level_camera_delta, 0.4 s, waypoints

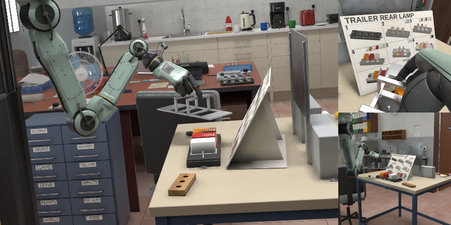R 51 368 2108, 42 85 31, 59 0 -80, 55, tips 19 6 149, 19 107 150, 8 54 76, -13 52 68. Base. Camera 557, -2 20 98, 100 9 0

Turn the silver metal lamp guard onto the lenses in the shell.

R508499429500551501485t502530497i503470498m500500500r500500500 B500500500
